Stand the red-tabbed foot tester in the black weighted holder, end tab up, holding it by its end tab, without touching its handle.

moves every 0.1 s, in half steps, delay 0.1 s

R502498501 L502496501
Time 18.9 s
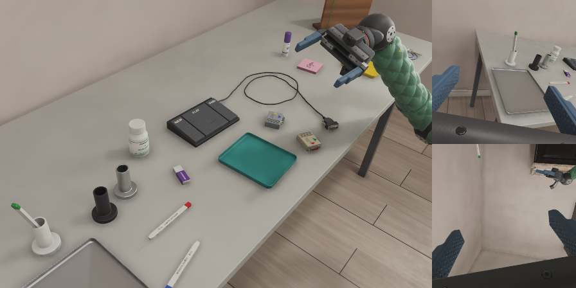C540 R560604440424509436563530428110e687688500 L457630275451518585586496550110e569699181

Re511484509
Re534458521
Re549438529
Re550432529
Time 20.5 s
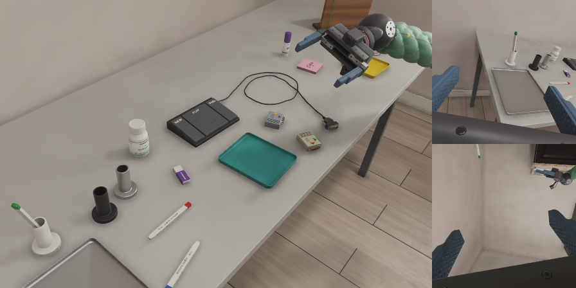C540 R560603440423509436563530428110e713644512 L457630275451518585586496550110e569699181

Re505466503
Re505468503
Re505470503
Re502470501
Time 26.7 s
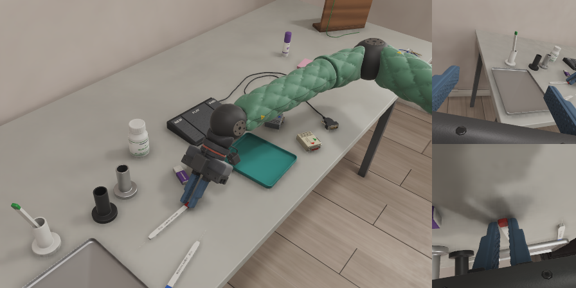C540 R491680406458574448578500437011e620631504 L457630275451518585586496550110e569699181

hold
hold
R502484501
R502460501e491480497
R502432499505496503500
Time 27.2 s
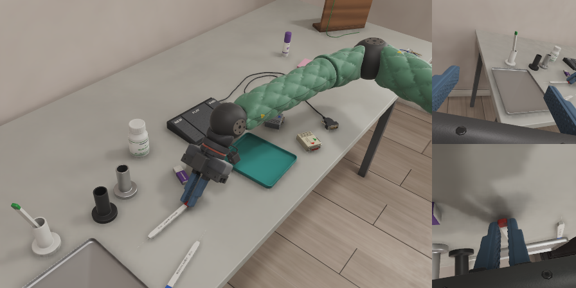C540 R491679406458574448578500437011e620631504 L456630275451518585586496550110e569699181

R499408498514488504500
R495402497522482504500
R491412497526478504500
R488424495527474506500
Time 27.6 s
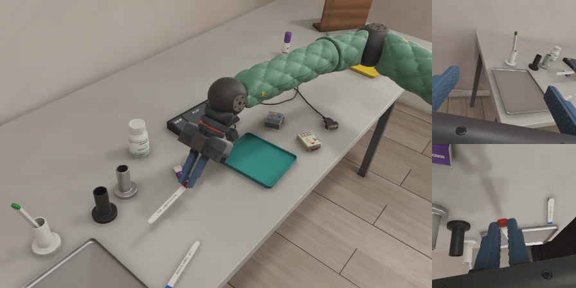C540 R490661406461579453583508445011e617620503 L457630275451518585586496550110e569699181

R482428495530472508500e455438470
R478430496530474508500
R475430493530474508500
R471436494530474508500
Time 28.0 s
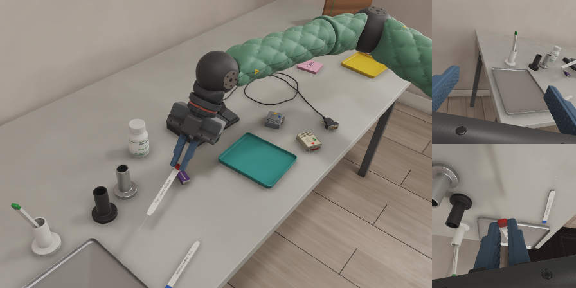C540 R486647405465586463591522465011e610607498 L456630275451518585586496550110e569700181

R467438493530472508500
R465444494530474508500
R463448495530474508500
R461452495530474508500
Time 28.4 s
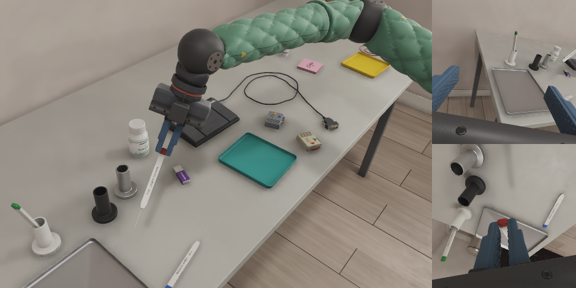C540 R478635403466591475594532489011e601596490 L456630275451518585586496550110e569699181

R458454494530474508500
R458458494530474508500
R456460494530474508500
R457464496530474508500
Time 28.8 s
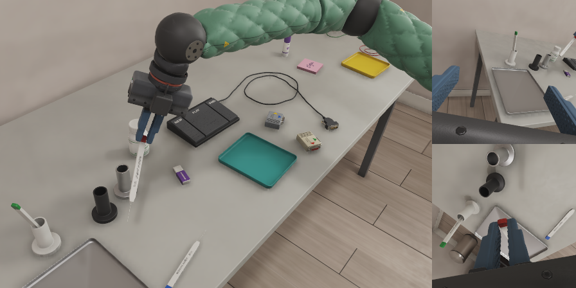C540 R469626402465593488592536515011e593588481 L456630275451518585586496550110e569699181

R457468496530474510500
R459472496530474510500e464470450
R459474496530474508500
R460476498530474508500
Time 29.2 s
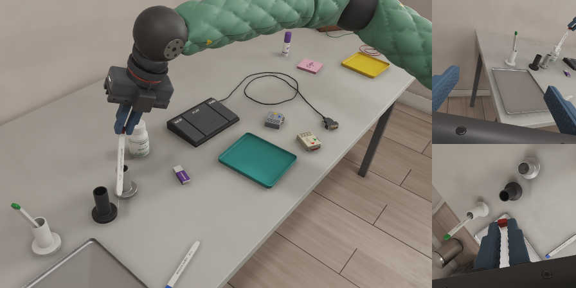C540 R459621401461592501585535540011e587580472 L456630275451518585586496550110e569699181

R461482497530474508500
R464484498530474508500
R468486497530474508500
R470490499530474510500
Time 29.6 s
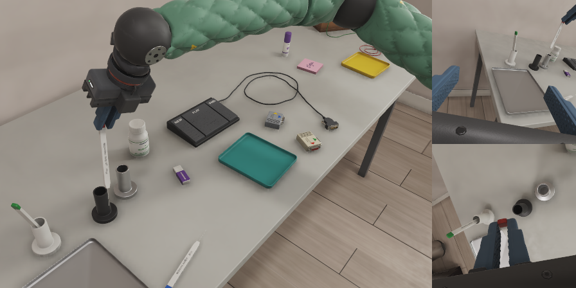C540 R450618400456589512573528562011e582575464 L456630275451518585586496550110e569699181

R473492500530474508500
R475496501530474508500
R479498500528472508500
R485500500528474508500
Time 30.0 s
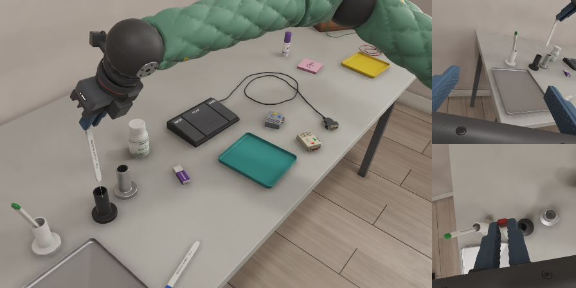C540 R444617400448583521558516580011e579572459 L456630275451518585586496550110e569699181

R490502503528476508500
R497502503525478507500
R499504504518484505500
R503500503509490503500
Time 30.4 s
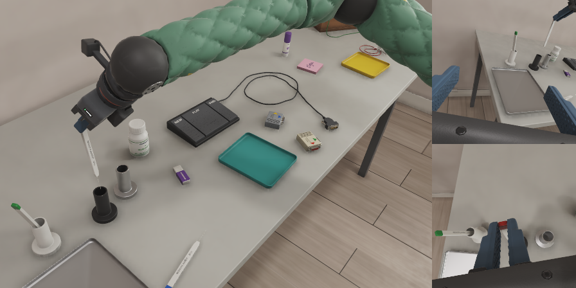C540 R442618400440575527543502590011e579570458 L457630275451518585586496550110e569699181

R502498501504496501500
hold
hold
hold
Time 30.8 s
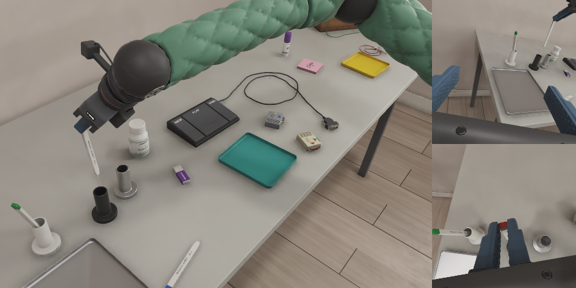C540 R441619400439574527541500591011e580570458 L456630275451518585586496550110e569699181

R502502499501494502500
R500510500500490506500
R501526502500490506500
R502538501
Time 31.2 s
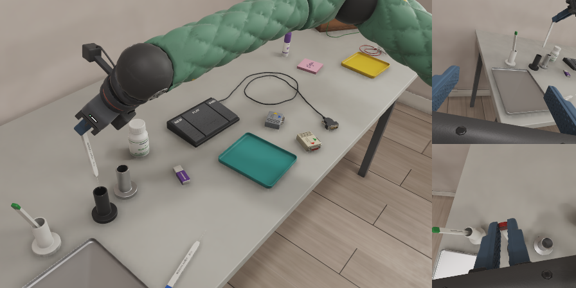C540 R441620400436572525537501593011e580571460 L457630275451518585586496550110e569699181

R502546499500496500500
R504546499
R504546501
R504544501
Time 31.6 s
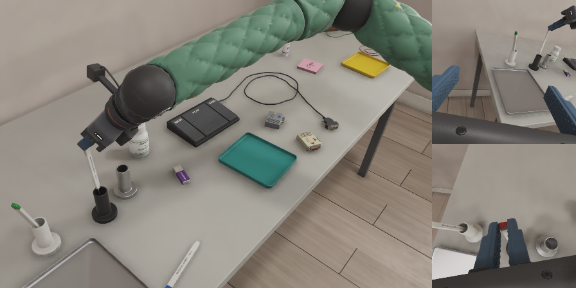C540 R441630400435572523534501594011e580576462 L456630275451518585586496550110e569699181

R502534501
R502526501
R502518501
R504514501
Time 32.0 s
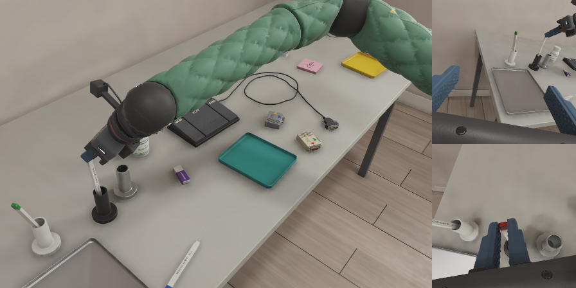C540 R441638400435572523534501594011e579580462 L456630275451518585586496550110e569699181

R504506499
hold
hold
hold
R502502501500500500534
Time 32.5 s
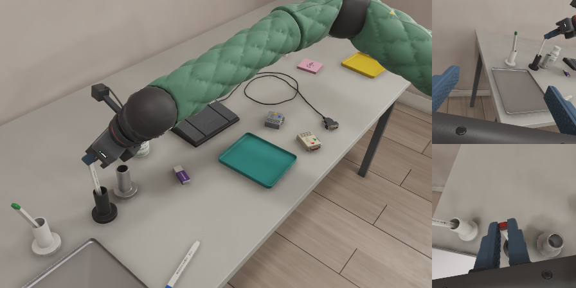C540 R441639400435572523534500594011e578581462 L457630275451518585586496550110e569699181

hold
hold
hold
R510484499500500500525
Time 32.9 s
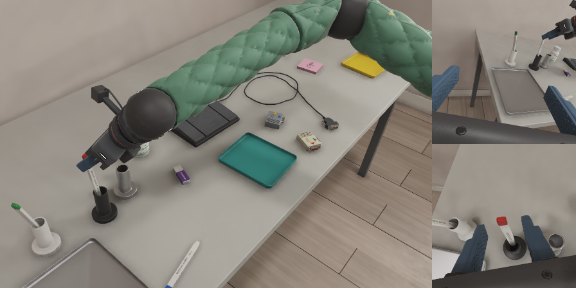C540 R441640400435572524534500594045e578581462 L456630275451518585586496550110e569699181

R519470494
R531452491
R542436487e515466500
R548424485e518458499
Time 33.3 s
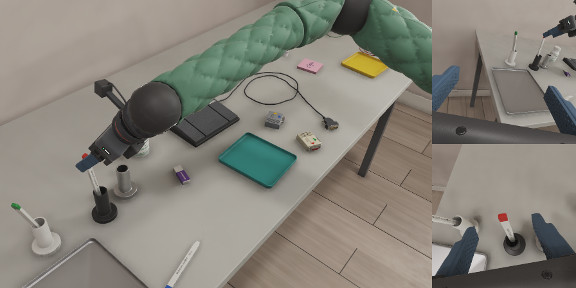C540 R444635399435572524534500594070e580578463 L456630275451518585586496550110e569699181

R551420482
R545428484
R536440489
R527460492
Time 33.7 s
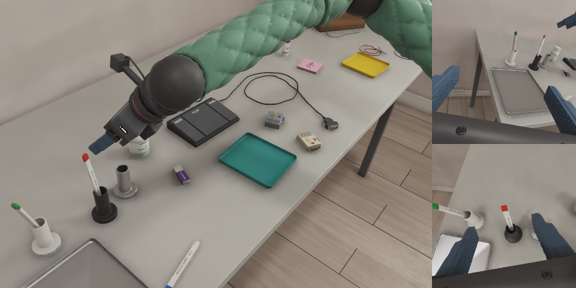C540 R454620396435572524534500594070e586568465 L457630275451518585586496550110e569699181

hold
hold
hold
hold
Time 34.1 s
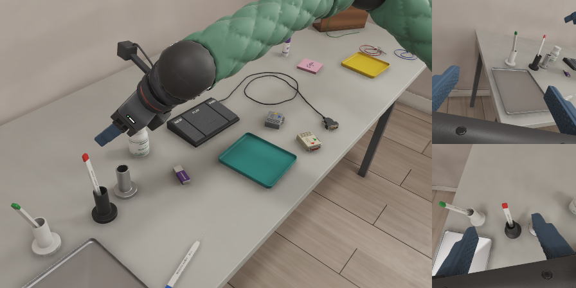C540 R457615395435572524534500594070e588565465 L456630275451518585586496550110e569699181

hold
hold
hold
hold
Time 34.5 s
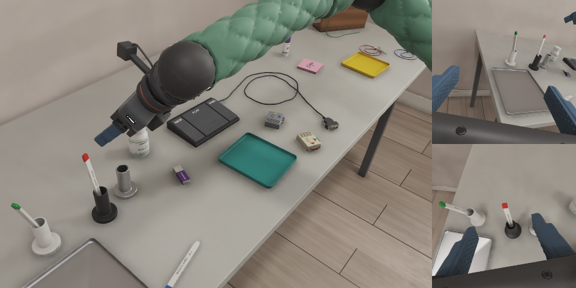C540 R457615395435572524534500594070e588565465 L457630275451518585586496550110e569699181

hold
hold
hold
hold
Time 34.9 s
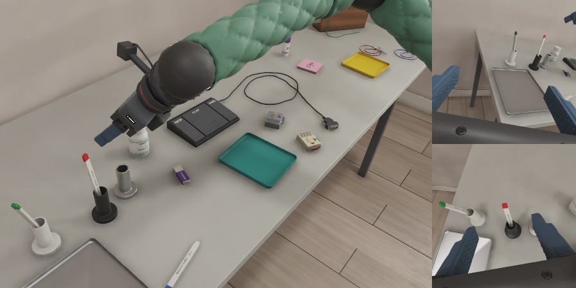C540 R457615395435572524534500594070e588565465 L456630275451518585586496550110e569699181

done
